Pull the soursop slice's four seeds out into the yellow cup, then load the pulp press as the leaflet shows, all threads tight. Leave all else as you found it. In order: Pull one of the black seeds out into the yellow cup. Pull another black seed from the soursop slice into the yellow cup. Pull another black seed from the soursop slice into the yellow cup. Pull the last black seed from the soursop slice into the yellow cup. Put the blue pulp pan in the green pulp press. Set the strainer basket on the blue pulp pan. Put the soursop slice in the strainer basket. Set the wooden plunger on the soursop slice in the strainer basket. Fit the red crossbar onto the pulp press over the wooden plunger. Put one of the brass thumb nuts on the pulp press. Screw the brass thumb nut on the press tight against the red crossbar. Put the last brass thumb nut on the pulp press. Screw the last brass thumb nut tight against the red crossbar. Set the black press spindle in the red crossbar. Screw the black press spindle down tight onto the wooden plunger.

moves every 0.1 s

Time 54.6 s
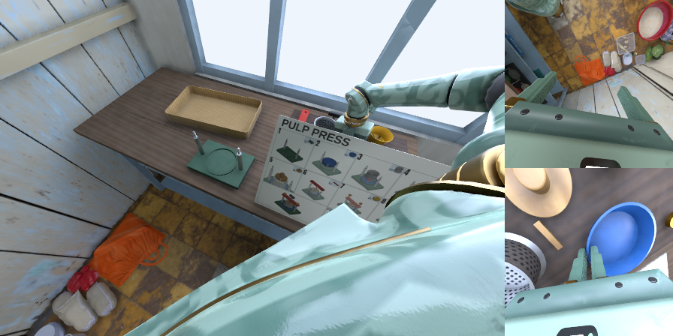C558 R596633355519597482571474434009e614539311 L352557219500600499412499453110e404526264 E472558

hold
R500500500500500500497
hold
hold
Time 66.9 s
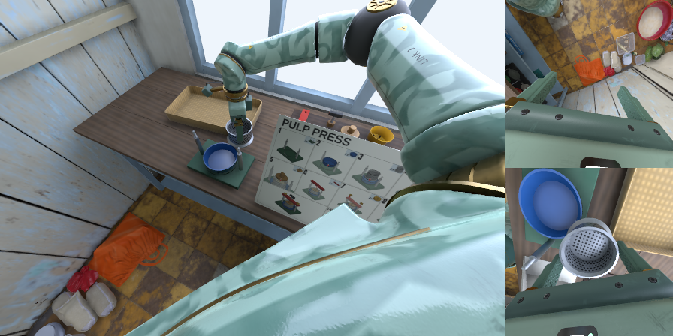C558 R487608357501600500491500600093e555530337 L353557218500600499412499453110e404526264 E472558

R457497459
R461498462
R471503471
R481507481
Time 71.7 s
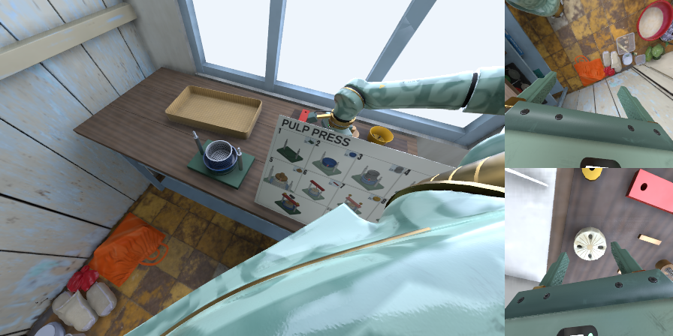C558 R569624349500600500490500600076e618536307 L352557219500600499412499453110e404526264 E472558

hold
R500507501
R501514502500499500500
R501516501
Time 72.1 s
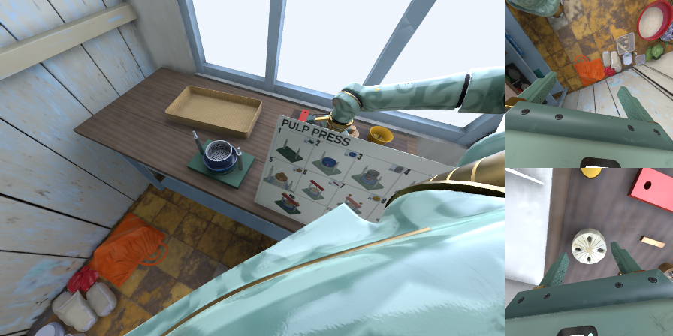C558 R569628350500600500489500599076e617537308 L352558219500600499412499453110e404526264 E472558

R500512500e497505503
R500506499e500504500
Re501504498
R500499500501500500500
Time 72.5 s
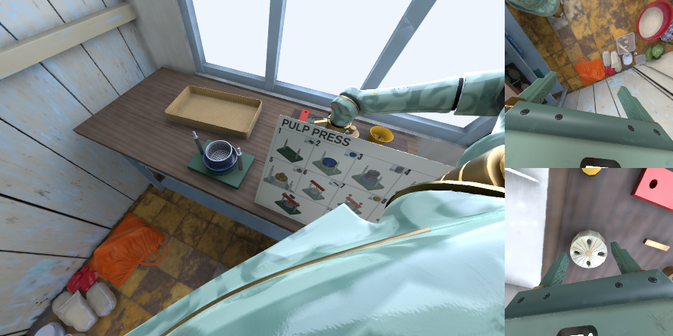C558 R569630350500600500489500599076e617538309 L352557218500600499412499453110e404526264 E472558

R500500499500500500497
R500500500500500500500
R500500500500500500497
hold
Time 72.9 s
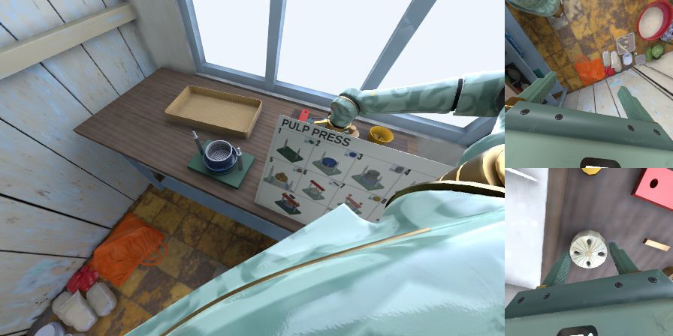C558 R569631350500600500489500599070e617538309 L352557218500600499412499453110e404526264 E472558

R500499499500500500497
hold
R500499500500500500497
hold
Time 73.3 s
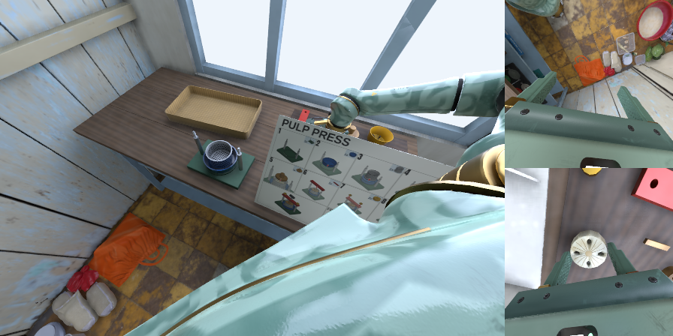C558 R569630350500600500489500599065e617538309 L352557219500600499412499453110e404526264 E472558

R500500500500500500497
hold
hold
R500500500500500500497
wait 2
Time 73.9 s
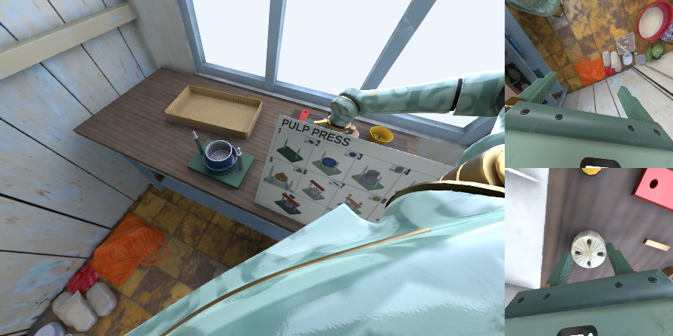C558 R569630350500600500489500599061e617538309 L352557219500600499412499453110e404526264 E472558

R498487500
R494474501500500500497
R481464503501500500496
R467463506500500500508
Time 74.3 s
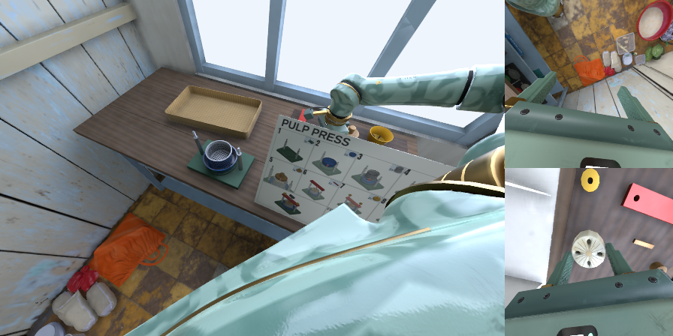C558 R563619351500600501489499599059e617537308 L352557219500600499412499453110e403526265 E472558

R454470509500500500508e476490527
R445480510
R442487511500501500500
R441492511
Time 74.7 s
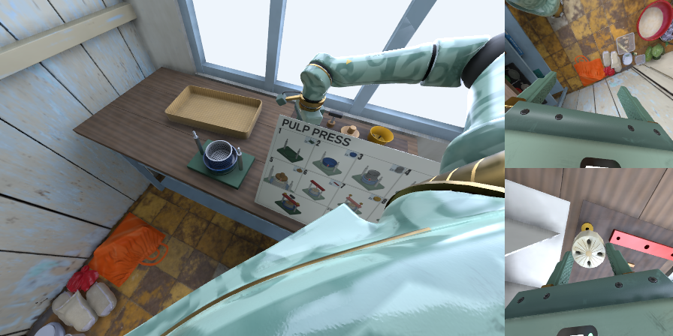C558 R540611355500600500490500600059e604533321 L352557218500600499412499453110e404526264 E472558

R441494510
R440494508
R439493505
R440493502
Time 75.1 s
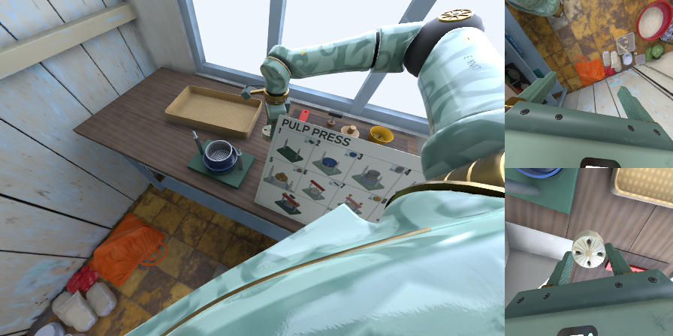C558 R515609358500600500490500600058e583533332 L352557218500600499412499453110e404526264 E472558

R440493498
R441493494
R442493487
R445494479
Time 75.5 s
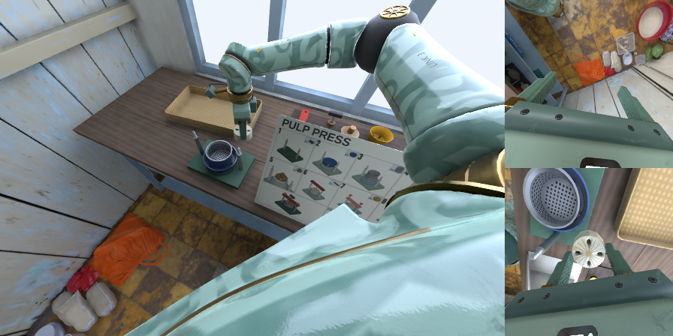C558 R490606354500600500490500600058e561533337 L352557218500600499412499453110e404526264 E472558

R449494472500501500500
R455496470
R467501476
R480506484
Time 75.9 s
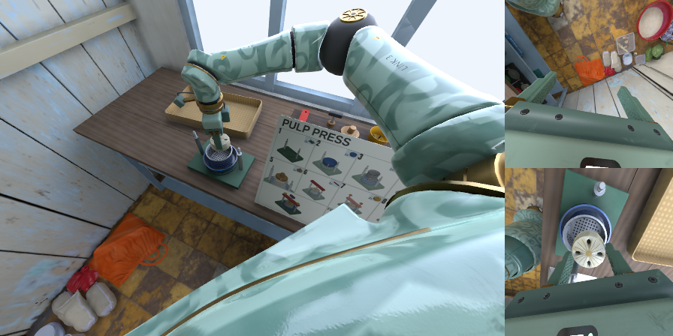C558 R473606343501600500491500600058e545533336 L353557218500600499412499453110e404526265 E472558

R491505493
R497502498
hold
hold
R501511499
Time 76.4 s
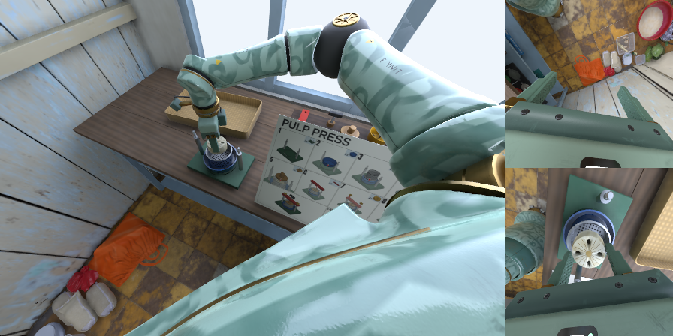C558 R471607342500600500491500600058e542535336 L352557218500600499412499453110e404526264 E472558

R501521499
R501522499
R501515500
R500508500
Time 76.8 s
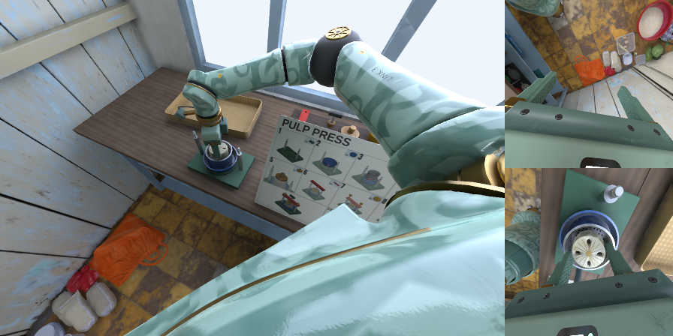C558 R472615342500600500491500600058e541539335 L352557218500600499412499453110e404526264 E472558

R500502499
hold
hold
R501499500500500500512
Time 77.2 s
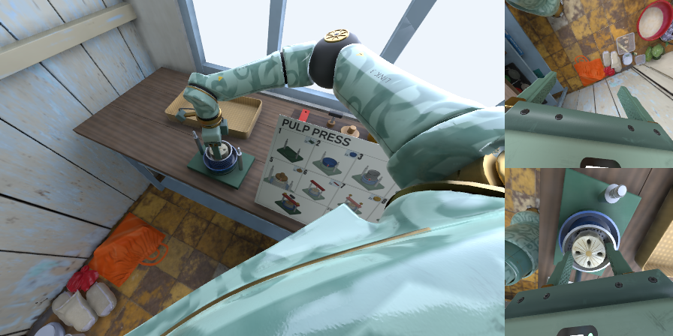C558 R472616342500600500491500600058e541540335 L352557218500600499412499453110e404526264 E472558

hold
hold
hold
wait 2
R506493504
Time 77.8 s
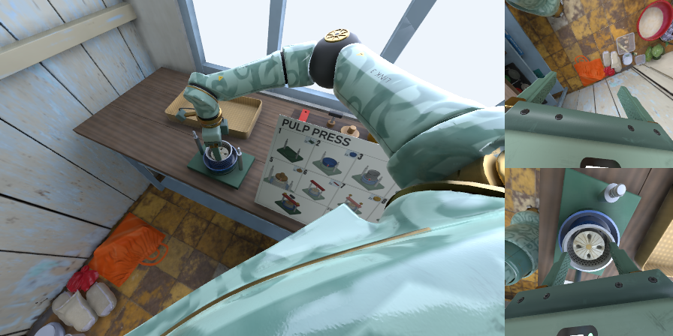C558 R472616342500600500491500600070e541540335 L352557218500600499412499453110e404526264 E472558

R514487510500500500497
R528488520
R541493528500500500497
R550496530
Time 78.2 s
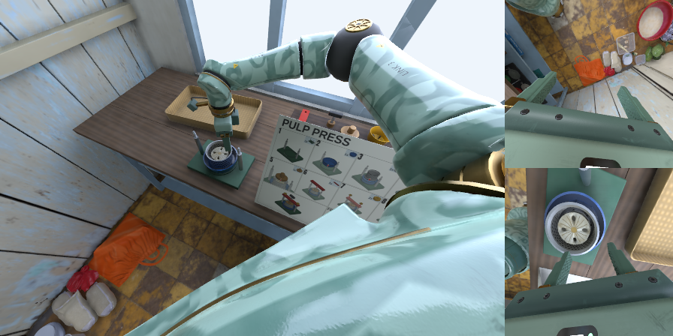C558 R482612350500600500491500600064e552537337 L352557218500600499412499453110e404526264 E472558

R554496528500499500497
R557496524
R558497521500500500497
R559498518
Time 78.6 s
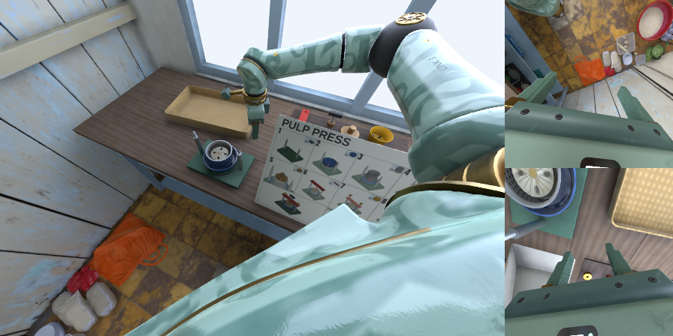C558 R506611361500600500491500600058e572534336 L352557218500600499412499453110e404526264 E472558

R560497516500500499497
R560497514
R560497513500500500497
R561497512
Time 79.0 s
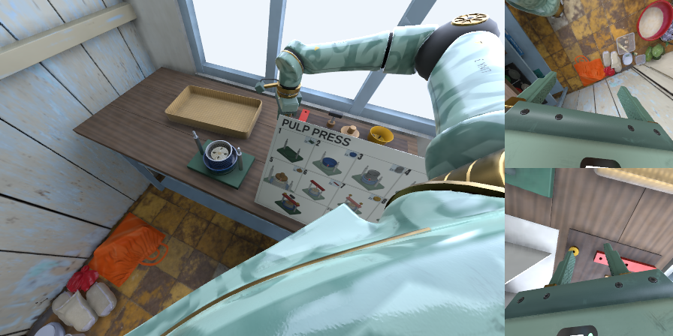C558 R531610367500600500490500600052e590533329 L352557218500600499412499453110e404526264 E472558

R561497511500500500497
R560497511
R560497511500500499497
R561497510
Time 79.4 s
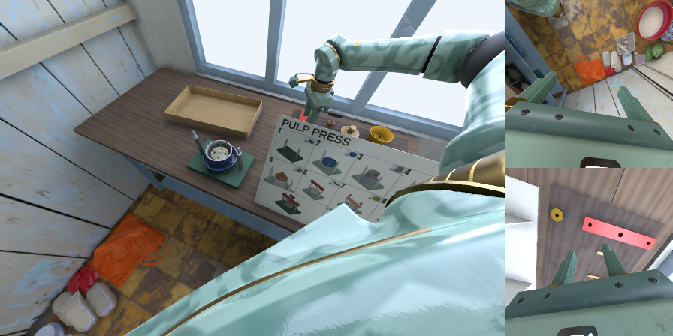C558 R557609372499600500490500600046e605533320 L352557218500600499412499453110e404526264 E472558

R561498509
R561498509500500500500
R560498510
R560501510
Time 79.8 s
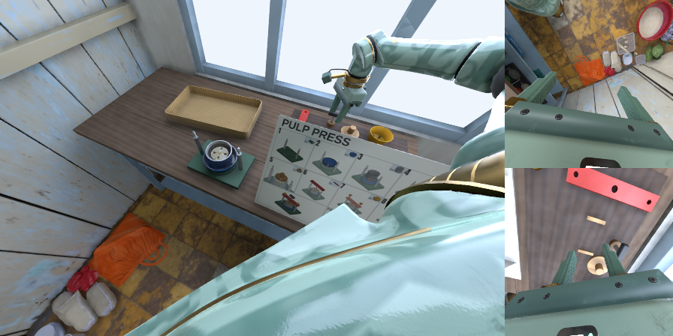C558 R583608377499600500490500600046e613534313 L352557218500600499412499453110e404526264 E472558

R559507509500499500497
R553518508e501502499
R543528507e495503505
R526529505
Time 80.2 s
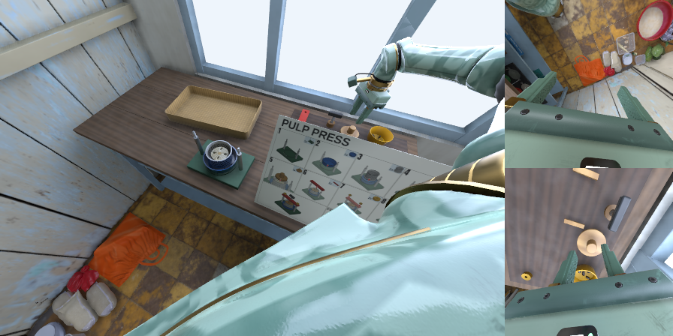C558 R605615380499600500489500599043e614536312 L352557219500600499412499453110e404526264 E472558

R512525502
R503515501
hold
hold
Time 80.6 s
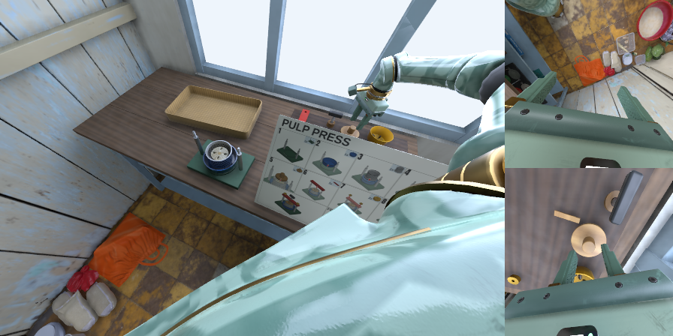C558 R608622381500600500489500599043e612538314 L352557218500600499412499453110e404526264 E472558

hold
hold
R500510499
R500521499
R500523499
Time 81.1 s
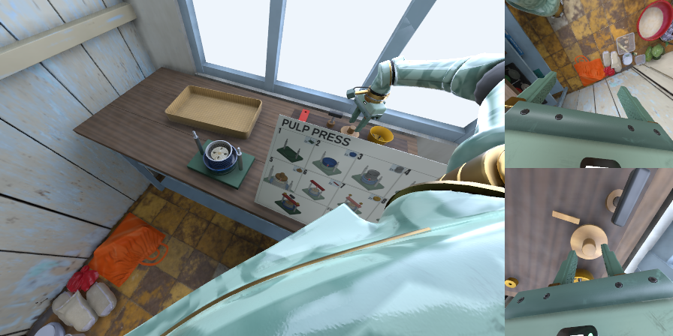C558 R608626381500600500489500599043e611539315 L352557218500600499412499453110e404526264 E472558

R500518500
R500509500
R500503500
hold
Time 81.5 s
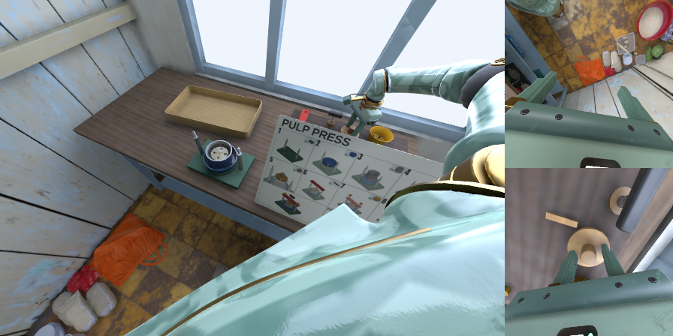C558 R608631381500600500489500599043e609541317 L352557218500600499412499453110e404526264 E472558

R500500499500501500476
hold
hold
R500499500
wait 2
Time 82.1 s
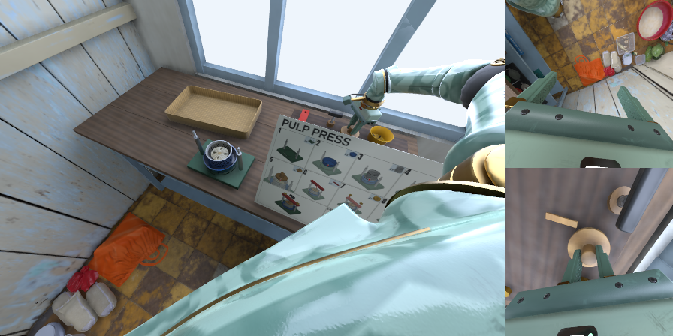C558 R608631381500600500490500599025e609541316 L352557218500600499412499453110e404526264 E472558

R500486497
R498471493
R489456489
R478451486
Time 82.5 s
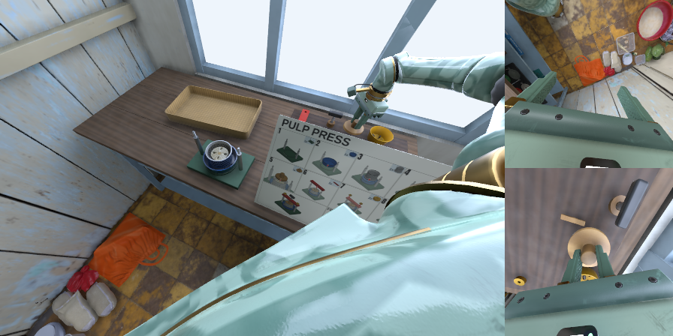C558 R605618378500600501490499600025e615537311 L352557218500600499412499453110e404526264 E472558

R463456486
R451466487
R442478489499500499500
R438487490
